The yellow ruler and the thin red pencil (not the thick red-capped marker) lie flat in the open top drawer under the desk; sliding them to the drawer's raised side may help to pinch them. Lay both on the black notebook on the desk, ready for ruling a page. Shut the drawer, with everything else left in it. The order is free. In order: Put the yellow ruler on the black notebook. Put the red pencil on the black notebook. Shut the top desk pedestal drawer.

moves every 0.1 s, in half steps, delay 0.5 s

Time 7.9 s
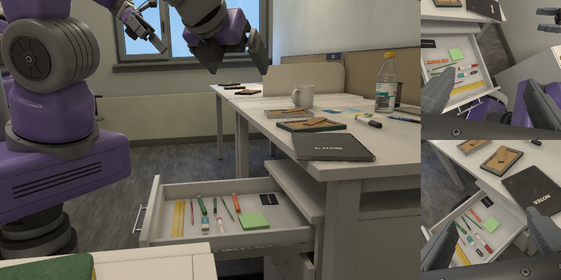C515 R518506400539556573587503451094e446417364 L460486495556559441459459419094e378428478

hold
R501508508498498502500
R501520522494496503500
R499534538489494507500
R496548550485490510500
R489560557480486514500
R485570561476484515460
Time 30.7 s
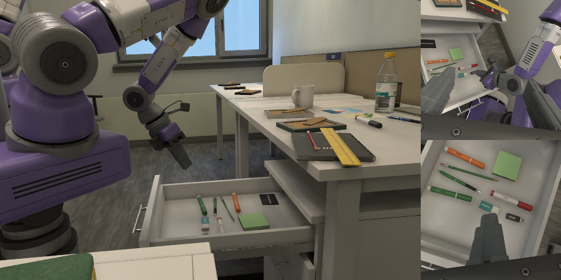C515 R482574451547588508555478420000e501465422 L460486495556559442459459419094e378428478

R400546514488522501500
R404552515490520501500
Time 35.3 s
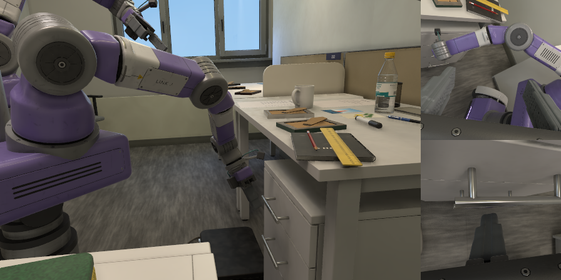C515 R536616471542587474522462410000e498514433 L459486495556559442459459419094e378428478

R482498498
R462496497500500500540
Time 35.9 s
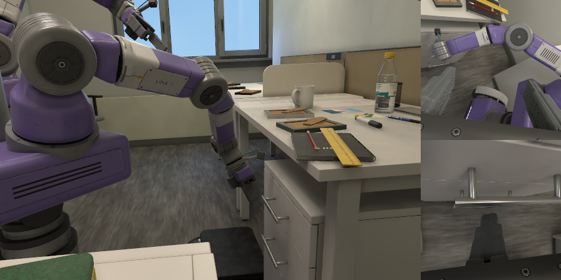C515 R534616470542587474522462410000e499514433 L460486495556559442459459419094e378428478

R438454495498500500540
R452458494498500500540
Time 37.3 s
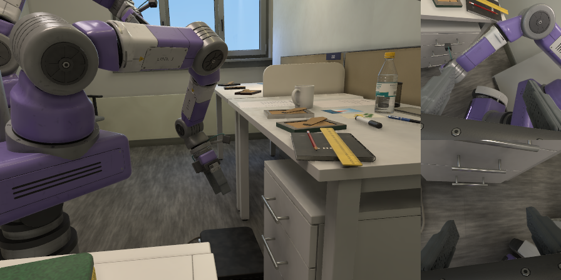C515 R508601468542587474522462410093e499495435 L459486495556559442459459419094e378428478

hold
hold
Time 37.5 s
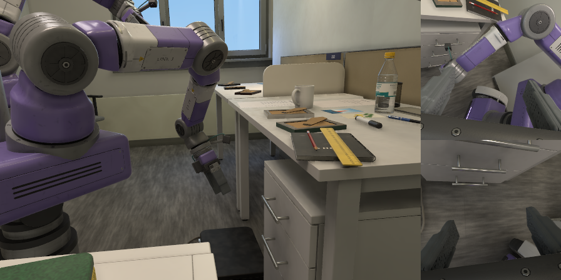C515 R508601468542587474522462410093e499495435 L459486495556559442459459419094e378428478

hold
hold
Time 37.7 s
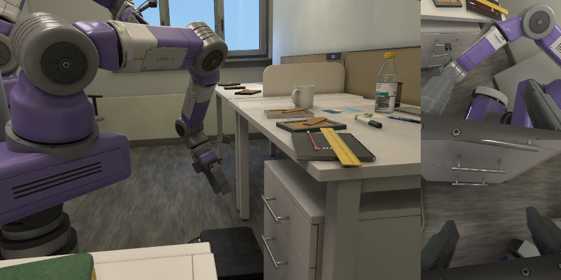C515 R508601468542587474522462410093e499495435 L459486495556559442459459419094e378428478

done
